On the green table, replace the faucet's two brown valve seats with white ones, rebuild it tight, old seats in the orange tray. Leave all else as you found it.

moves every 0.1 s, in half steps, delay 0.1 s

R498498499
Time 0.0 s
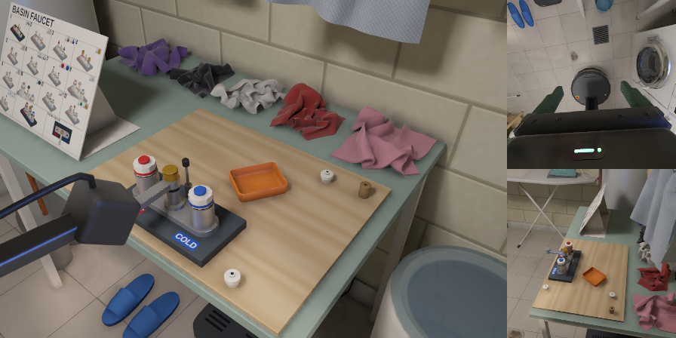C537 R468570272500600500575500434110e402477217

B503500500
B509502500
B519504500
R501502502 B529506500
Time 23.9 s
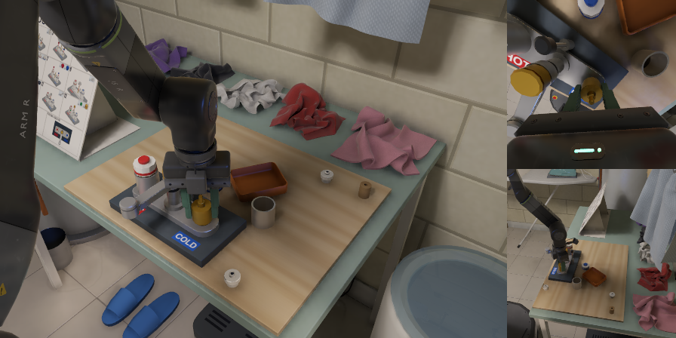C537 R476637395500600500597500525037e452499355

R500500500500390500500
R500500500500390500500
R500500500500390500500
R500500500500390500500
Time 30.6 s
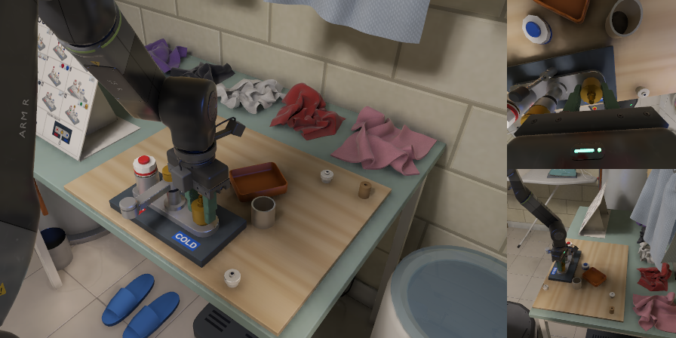C537 R476637395500600500586500449037e452499355

R500498500500392500500
R500498500500392500500
R500498500500390500500
R500498500500390500500
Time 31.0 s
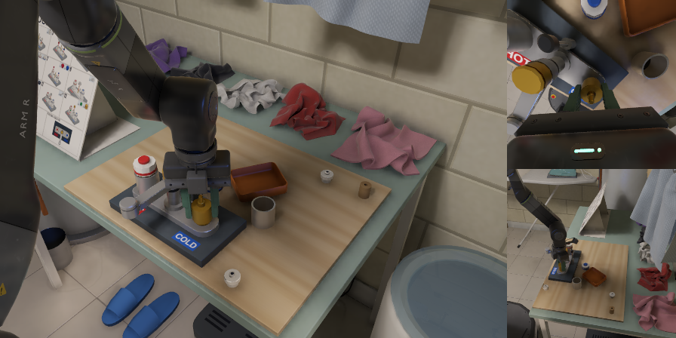C537 R476637395500600500593500538037e452499355

R500498500500390500500
R500498500500392500500
R500498500500392500500
R500498500500390500500
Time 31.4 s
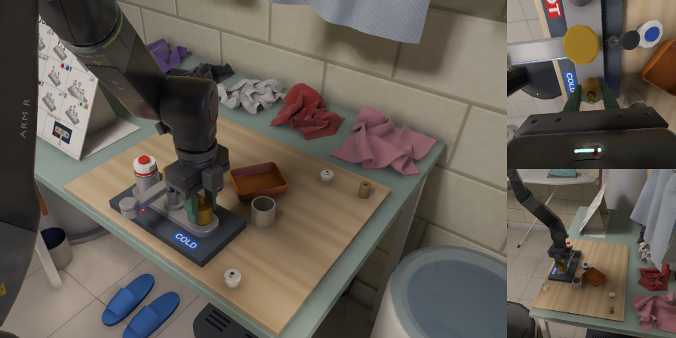C537 R476637395500600500535500594037e452499355

R501498498500390500500
R501498498500390500500
R501498498500392500500
R501498498500392500500
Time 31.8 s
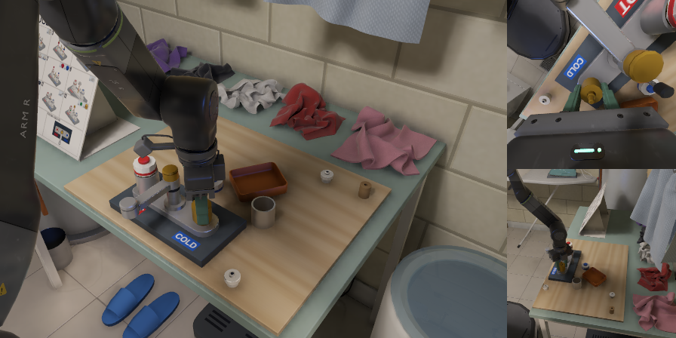C537 R476637396500600500464500593037e452499355

R501498498500390500500
R501498498500398500510
R501498498500436500509
hold
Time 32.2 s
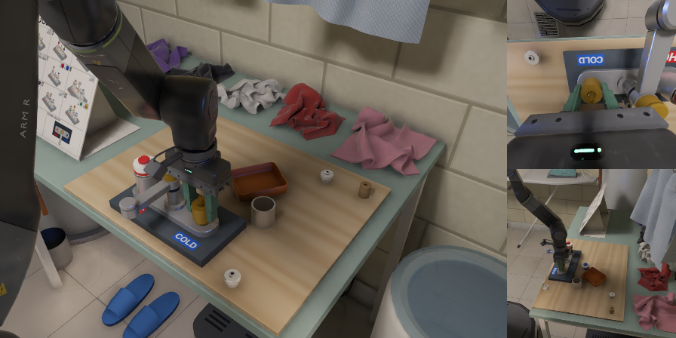C537 R476637396500600500410500543037e452499355

hold
hold
hold
R501500498500508500500
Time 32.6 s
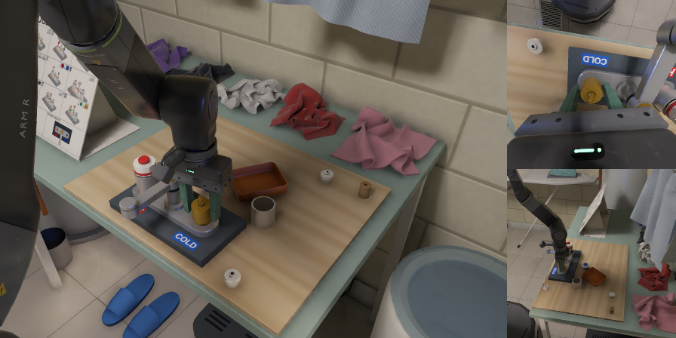C537 R476637396500600500408500540046e452499355

R501500498500546500500
R501500498500586500500
R501498498500604500500
R501498498500608500500
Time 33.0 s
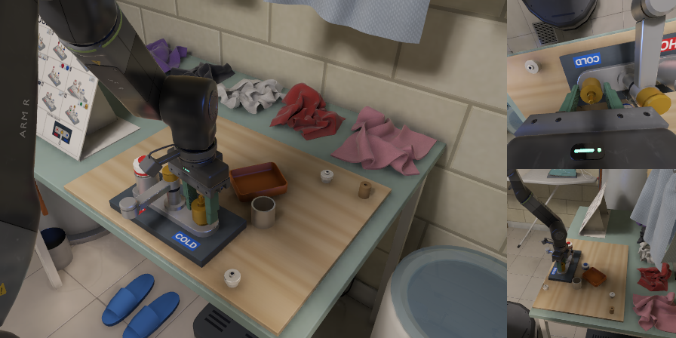C537 R476637395500600500442500581046e452499355

R501498498500610500500
R501500498500610500500
R501500498500608500500
R501500498500608500500
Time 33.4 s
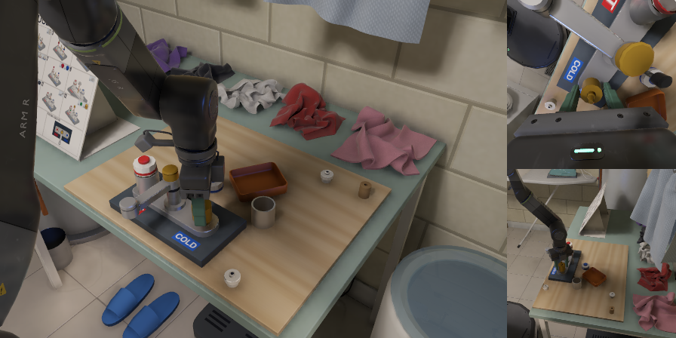C537 R476637395500600500520500598046e452499355

R501500498500608500500
R501498498500608500500
R501498498500608500500
R502500499500610500500
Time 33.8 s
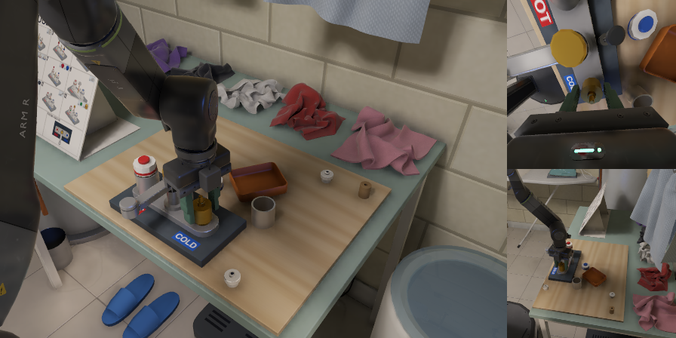C537 R476637395500600500585500552046e452499355

R502500501500610500500
R500500500500608500500
R501498498500608500500
R501498498500608500500
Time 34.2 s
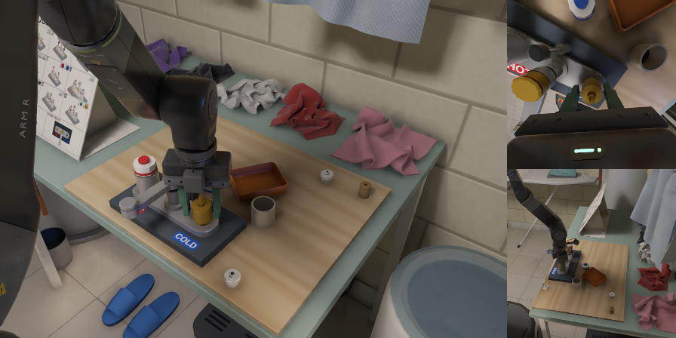C537 R476637396500600500593500463046e451499355

R501500498500608500500
R501500498500610500500
R501500498500610500500
R501498498502608501500
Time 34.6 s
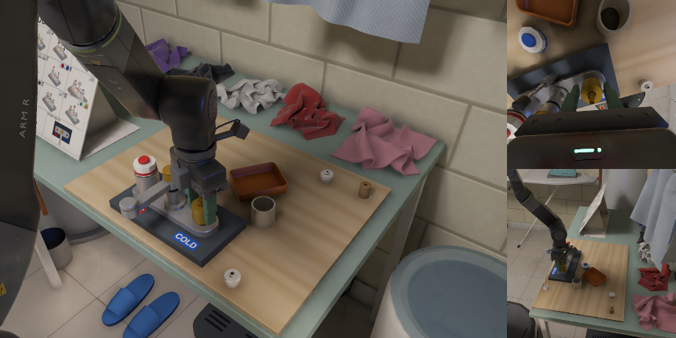C537 R476637396500600500545500411046e451499355

R501498498502608501500
R502498499500608500500
R502500499500608500500
R501500498500610500500
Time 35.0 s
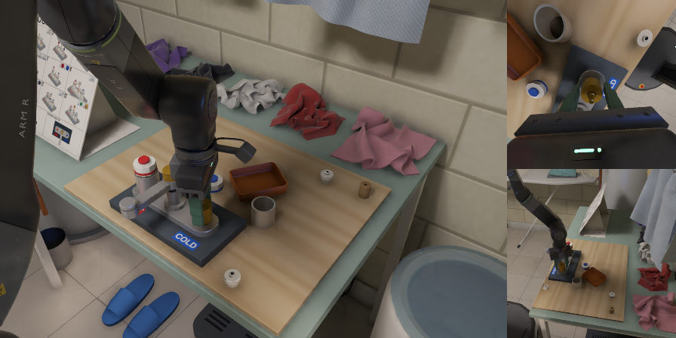C537 R476637396500600500456500410046e451499355

R501500498500610500500
R501500498500608500500
R501500498500608500500
R501498498500602500500
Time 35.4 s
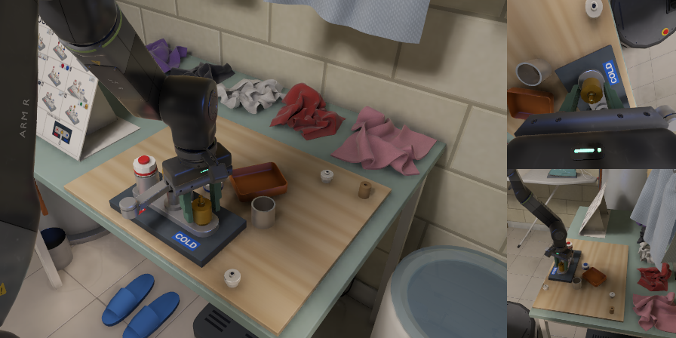C537 R476637395500600499408500461046e452499355

R501498498500564500500
hold
hold
R501500498502500501476
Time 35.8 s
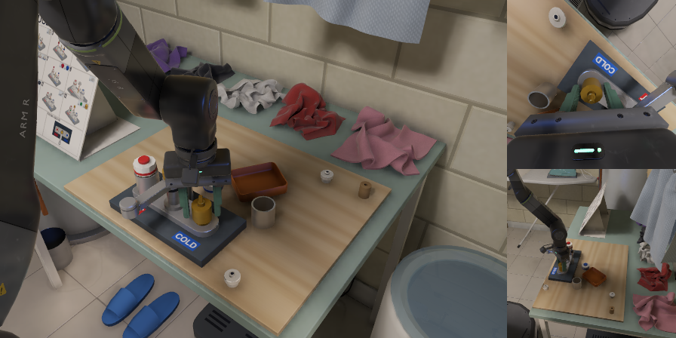C537 R476637395500600499401500489046e452499355

hold
hold
hold
hold
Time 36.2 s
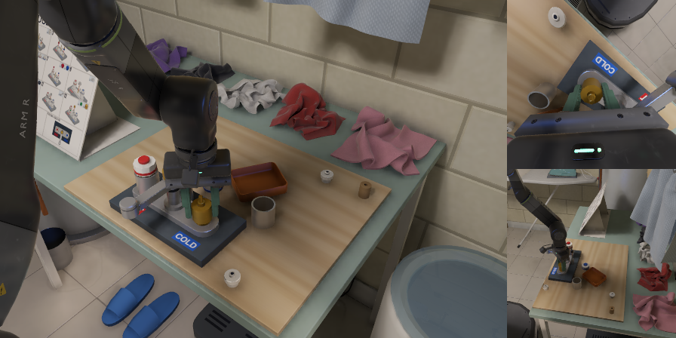C537 R476637395500600500401500489037e452499355

hold
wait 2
R500498500501454498500
R500498500501408498500
R500498500500392500500
